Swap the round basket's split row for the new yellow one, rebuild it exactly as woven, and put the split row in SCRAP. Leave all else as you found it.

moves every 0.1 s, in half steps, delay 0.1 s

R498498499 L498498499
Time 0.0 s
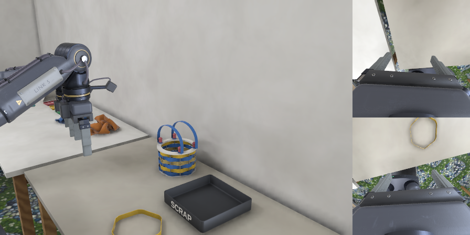C518 R437583443500600500545500411110e390557389 L396606536500600500545500411110e321557517

R498496499 L498496499
R498490499e500492500 L498490499e502492501
R499482497e500482500 L499482497e500482500
R499474497e501472498 L499474497e500472500
R498466499e500464500 L498466499e500464500
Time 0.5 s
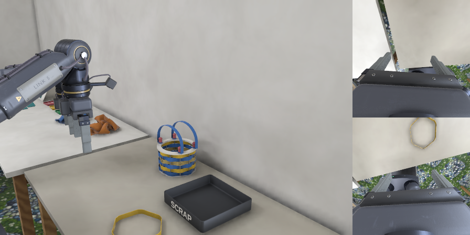C518 R437579443500600500545500411110e390554389 L396602536500600500545500411110e321554517

R498458499e500458500 L498458499e502460501
R498452499e501458503 L498450499e502458501
R499444497e496456511 L498444499e504458499
R498450499e498456508 L499450497e503458499
R496458499e503460499 L499458497e502460501
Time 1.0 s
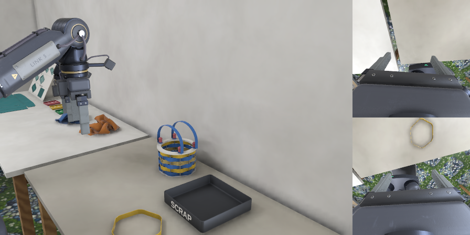C518 R437566443500600500545500411110e390542391 L396589536500600500545500411110e321542516

R499458497e499458502 L498458499e502460501
R498458499e502458501 L498458499e500458500
R498460499e503460499 L498460499e500460500
R499456497e499458502 L498456499e502458501
R498456499e497458503 L498456499e502460501
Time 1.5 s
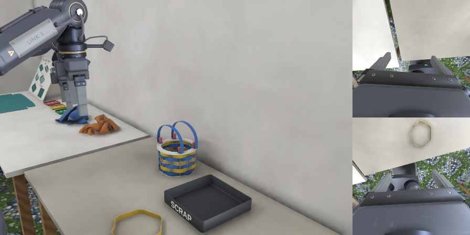C518 R437555443500600500545500411110e390530391 L396578536500600500545500411110e321531517

R498458499e502460501 L499458497e502460501
R498458499e500460500 L499458497e502460501
R499458497e503460499 L498458499e500458500
R498458499e502460501 L498458499e500458500
R499456497e499456502 L499454497e502458501
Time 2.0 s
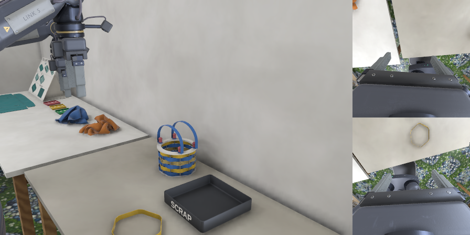C518 R437544443500600500545500411110e390521391 L396567536500600500545500411110e321522517

R496460499e503460497 L499458497e500458500
R498460499e505460497 L498460499e500460500
R499458497e502460501 L498458499e500458500
R498456499e500460500 L498458499e500458500
R496456499e499458502 L499456497e502458501
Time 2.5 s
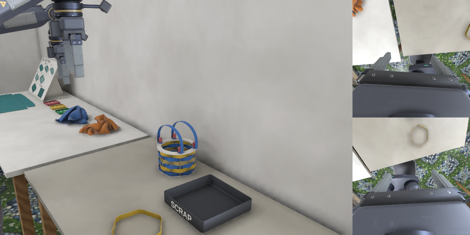C518 R437531443500600500545500411110e390507390 L396555536500600500545500411110e321508517

R498456499e499458502 L498456499e502458501
R498456499e499458502 L498456499e502458501
R499456497e499458502 L498456499e500458500
R499456497e500458500 L499456497e500458500
R496458499e505460497 L497458497e500458500
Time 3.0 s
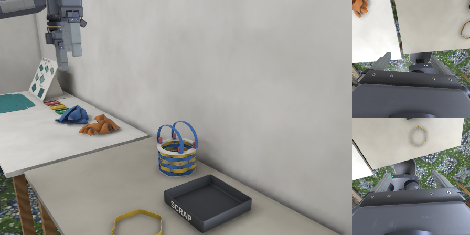C518 R437520443500600500545500411110e390495390 L396543536500600500545500411110e321496517

R498464499e504460495 L498462499e500458500
R499472497e500462494 L498472499e500462500
R499480497e499474496 L499482497e500474500
L498488499
R496496499
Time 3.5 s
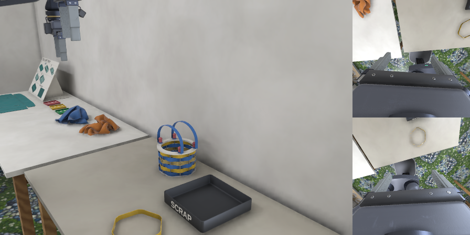C518 R437513443500600500545500411110e390487389 L396536536500600500545500411110e321488517

hold
hold
L497498497
hold
B504498500
B514493500
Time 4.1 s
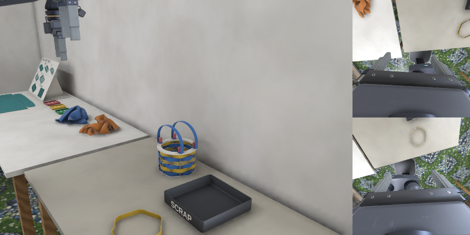C518 R437513443500600500545500411110e391487389 L396536536500600500545500411110e321488517

B528485500
B540479500
B544478500
B541479500
B532483500
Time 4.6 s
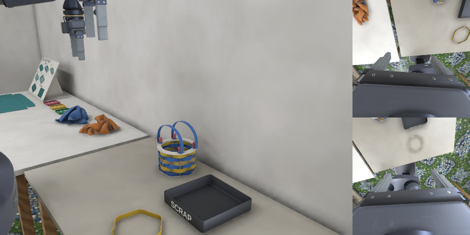C518 R458514443500600500545500411110e413488389 L417536536500600500545500411110e344488517

B519490500
B510497501
B514499503
B523499506
B527499507
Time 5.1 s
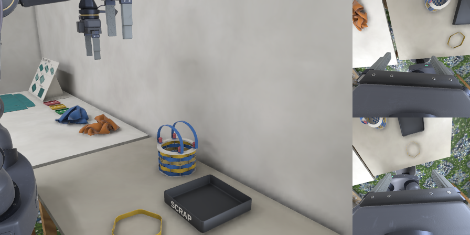C518 R467512445501600500546500411110e424487392 L425535537500600500546500411110e353488519

B519499504
hold
B500500500
B500500501
B502500501
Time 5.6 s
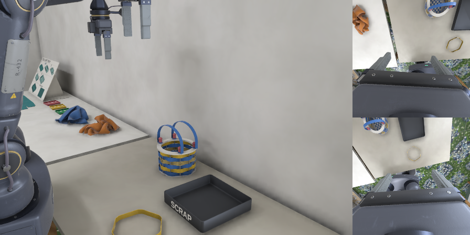C518 R473513448500600500547500412110e429487394 L431536541500600500547500412110e357488520

B504500501
B506500501
B506499501
B506499502
B507500502
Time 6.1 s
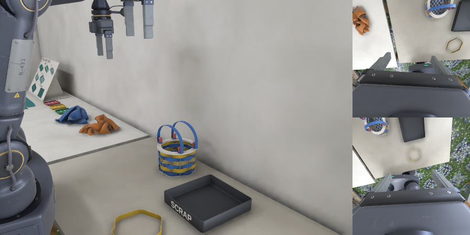C518 R477513451500600500547500412110e432487396 L434536543500600500547500412110e359488522

B508500502
B508500502
B509499502
B509499502
L499498497 B510499502
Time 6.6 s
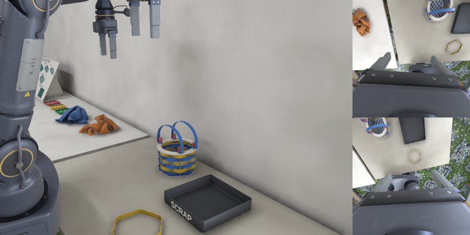C518 R481513453500600500548500412110e437487399 L437536545500600500548500412110e363488524

B510500502
B510500503
B510499503
B510499503
B511500502
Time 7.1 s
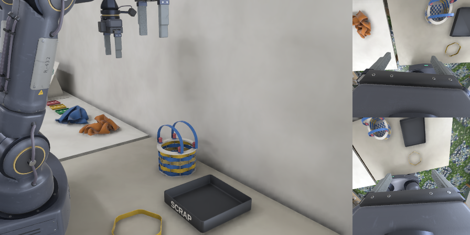C518 R486513457500600500549500413110e442487402 L441536548500600500549500413110e367488526

B511500502
B510499503
B510499503
B510499502
B510500502
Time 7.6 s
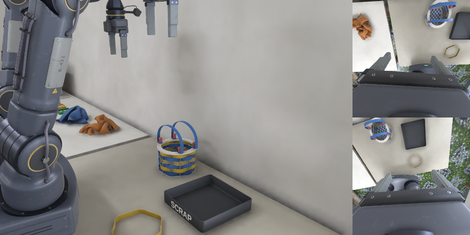C518 R490513460500600500549500413110e446487404 L445536551500600500550500413110e371488528

B509500502
B508500502
B508499502
B508499502
B507499502
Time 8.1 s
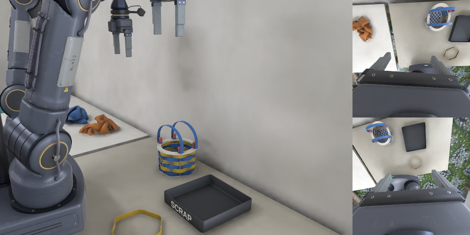C518 R495513464500600500550500413110e452487407 L449536554500600500550500414110e375488531

B505500501
B505500501
B504500501
B503500501
B502500501
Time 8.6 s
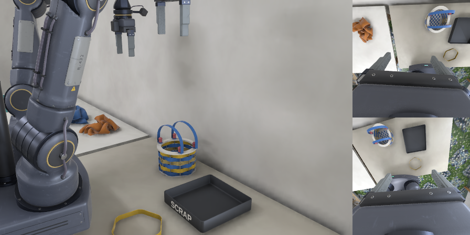C518 R497513465500600500551500414110e454487409 L451536556500600500551500414110e377488532

B502500501
hold
hold
hold
hold
hold
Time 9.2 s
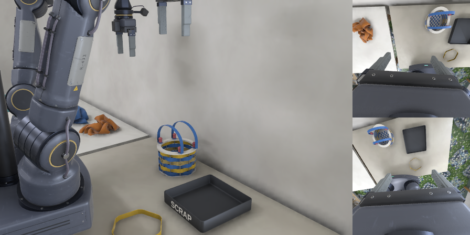C518 R498513466500600500551500414110e455487409 L451536556500600500551500414110e377488532

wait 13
R496508507500494500460 L503508499499504496460
R494520519500486500460 L509520499499510491460
R490536530500478500460 L515534499497518484460
R488548542500472500500 L520548496495522477500
R488552549500468500460 L522552497495524475500
